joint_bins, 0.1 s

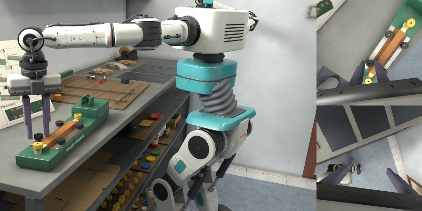R joints 106 80 -83 113 -78 110 -138, 360 -399 198, 0 0 -100, -13 -99 0, 128. L joints 83 114 -90 61 96 -86 -74, 107 783 64, 0 0 -100, -36 -93 0, 33. Torso joints 325. Base. Camera -666 1231 428, 59 -75 -30, -77 -63 5

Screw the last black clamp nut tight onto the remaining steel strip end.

128 128 128 128 128 128 128 255 126 127 129 127 129 128 169 66 128 128 128 128
